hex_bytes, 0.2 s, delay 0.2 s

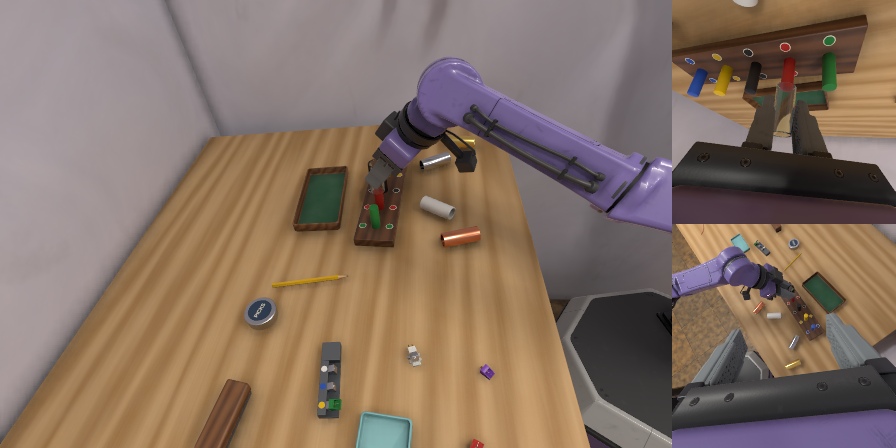R 146 96 747, -39 73 -56, -81 2 59, 94. L 7 413 563, -47 81 36, -60 0 -80, 24. Camera 512, -11 67 73, 99 17 0

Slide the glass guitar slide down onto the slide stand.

8008008008008008000008217FD82E800800800D3A
